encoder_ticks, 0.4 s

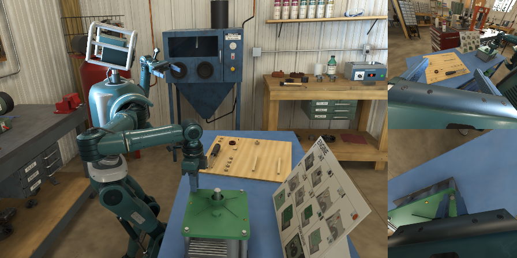R joints 85 129 -81 119 -85 92 -150, 168 -551 137, 1 0 -100, 63 78 1, 16. L joints 43 42 14 133 -75 85 -4, 347 173 390, 41 -88 -24, -91 -39 -12, 110. Torso joints 393. Base. Camera -145 -1331 682, 35 86 -37, 92 -39 -4
3019,3512,1127,3404,1084,3100,339,16,2536,2522,2213,3560,1195,3014,2003,110,393,0,0,2048

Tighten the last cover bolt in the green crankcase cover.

3018,3512,1128,3404,1083,3100,341,0,2537,2522,2212,3560,1195,3015,2003,110,393,0,0,2048
